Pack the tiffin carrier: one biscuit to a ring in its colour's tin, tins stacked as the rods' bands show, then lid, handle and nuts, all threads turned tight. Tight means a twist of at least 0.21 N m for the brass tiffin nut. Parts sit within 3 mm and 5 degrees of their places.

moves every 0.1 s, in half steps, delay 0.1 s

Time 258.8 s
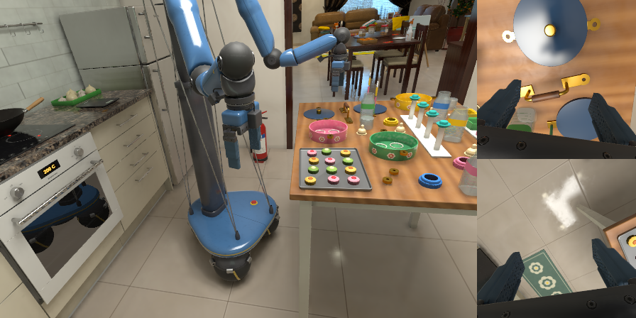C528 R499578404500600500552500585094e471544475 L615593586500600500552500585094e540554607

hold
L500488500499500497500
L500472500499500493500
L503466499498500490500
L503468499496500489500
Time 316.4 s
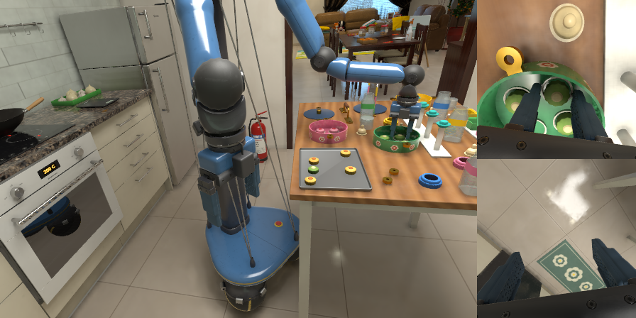C528 R493579355500600500568500573094e479544430 L649621499500600500585500447043e582549538

L464448483
L441456471
L421470461
L410484456
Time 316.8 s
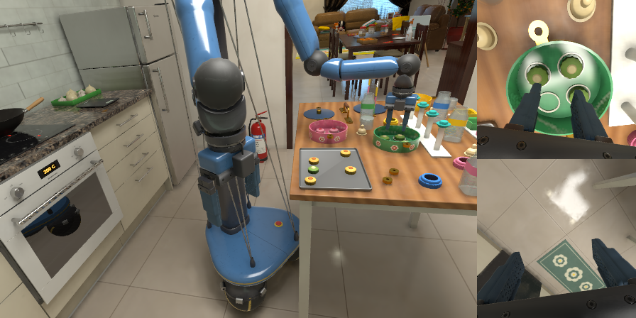C528 R493579355500600500568500573094e479544430 L639611494500600500585500447043e575552539

L408492456
L408498456
L408500456
L408500456
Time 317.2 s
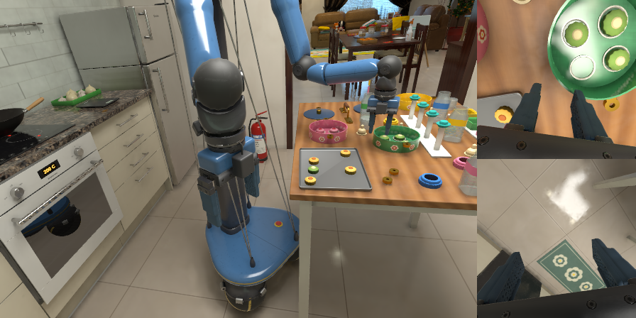C528 R493579355500600500568500573094e479544430 L619609484500600501585500447043e564555540

L410500456
L408500456
L409500454
L408500456
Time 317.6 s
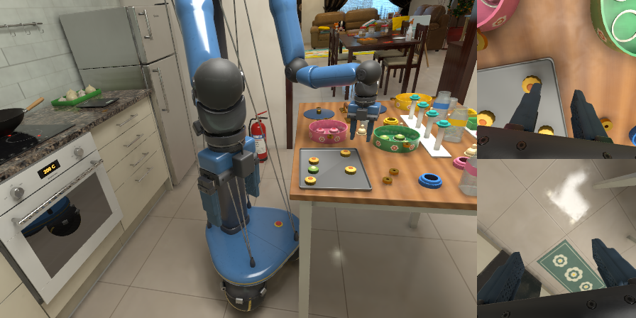C528 R493579355500600500568500573094e479544430 L598609474500600501585500447043e556557541

L408500456
L410500456
L410500456
L408502456
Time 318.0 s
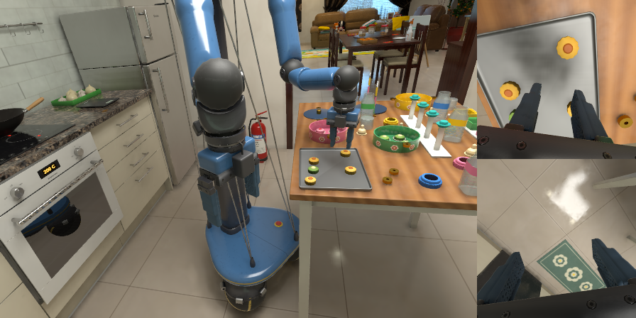C528 R493579355500600500568500573094e479544430 L578609464500600501585500448043e552557539

L410506456
L419512461
L433516465
L457524478
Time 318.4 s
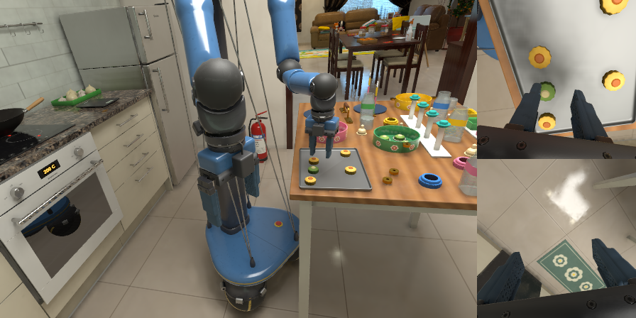C528 R493579355500600500568500573094e479544430 L559611455500600501585500447043e548556534

L481526489
L493516497
hold
hold
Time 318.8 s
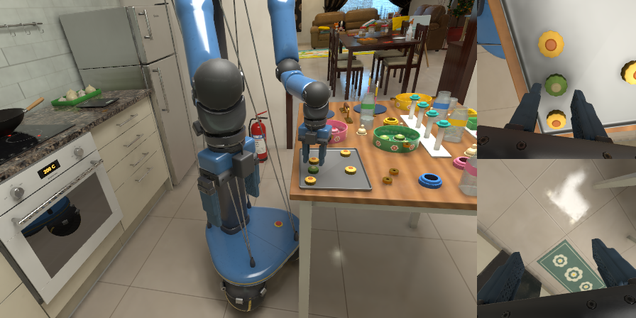C528 R493579355500600500568500573094e479544430 L554616453500600500585500448043e546555532

L501508503
L500518504498498499500
L499526502
L499528502
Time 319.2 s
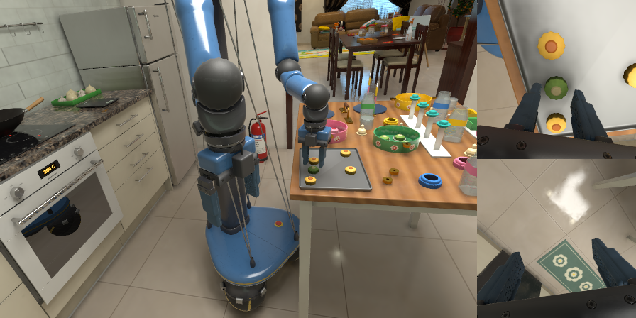C528 R493579355500600500568500573094e479544430 L554618453500600500586500448043e546556533

L500522500
L500516500
L500508500
hold
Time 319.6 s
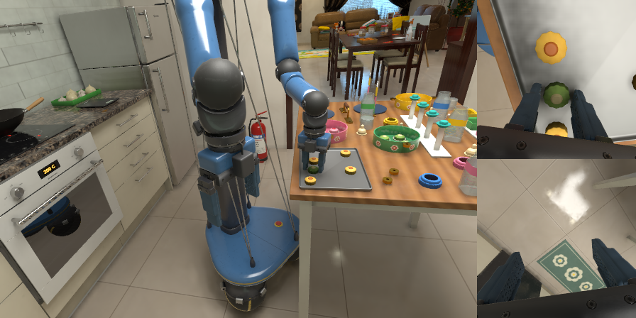C528 R493579355500600500568500573094e479544430 L554623453500600500586500448043e546556532

hold
L500498500500500500491
hold
hold
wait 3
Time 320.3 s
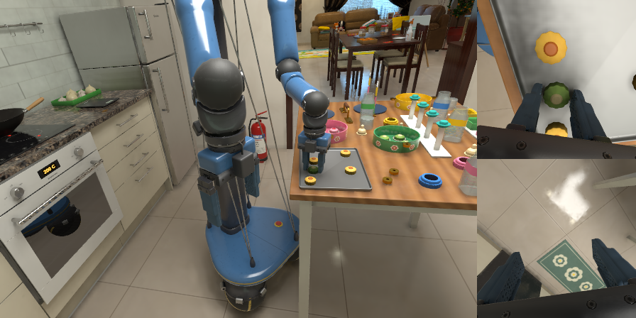C528 R493579355500600500568500573094e479544430 L554623453500600500586500448035e546556532

hold
hold
L501484503
L505468503
L522456510
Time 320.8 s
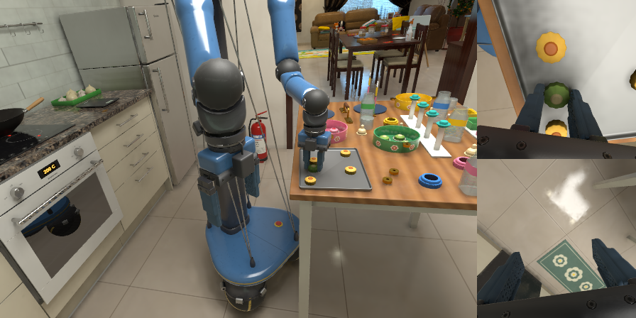C528 R493579355500600500568500573094e479544430 L555621453500600500586500448035e546556533

L540452518
L564460527
L583474534
L591486537
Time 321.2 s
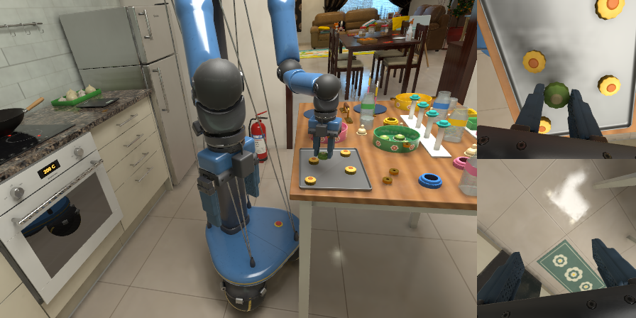C528 R493579355500600500568500573094e479544430 L566611458500600499586500448035e548556536

L591492537
L593496538
L592500540
L590500539
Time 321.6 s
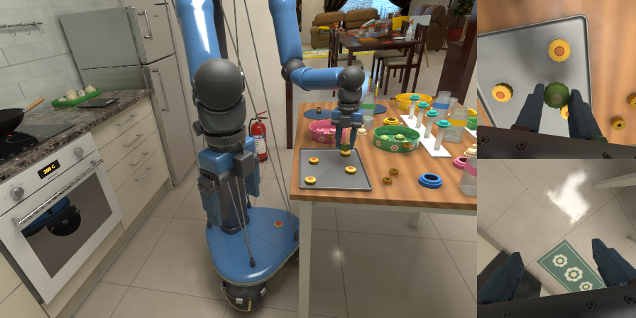C528 R493579355500600500568500573094e479544430 L586610466500600499586500448035e553557539

L593500538
L593500536
L593500538
L590500539
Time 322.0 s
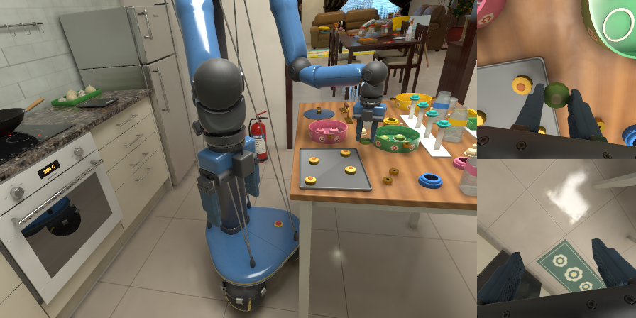C528 R493579355500600500568500573094e479544430 L607610475500600499586500448035e559556539

L591498537
L587498536501502498500
L580500532
L559500525
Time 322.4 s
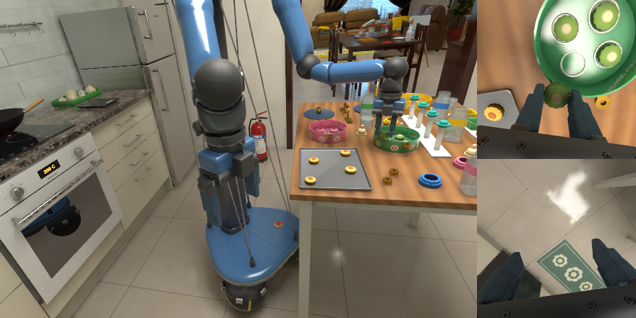C528 R493579355500600500568500573094e479544430 L627610483500600500585500447035e567554538

L536498517
L518498508500500500500
hold
hold
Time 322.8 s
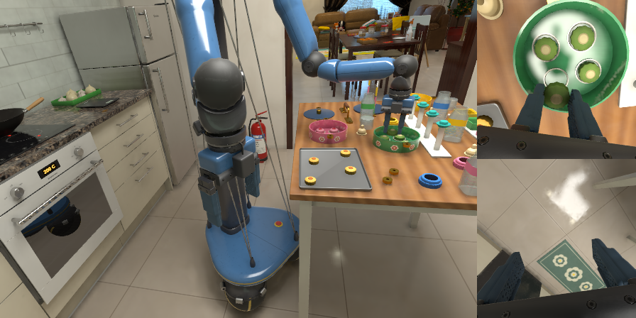C528 R493579355500600500568500573094e479544430 L634610486499600500585500447035e573552537

hold
hold
L501516498
L499534497
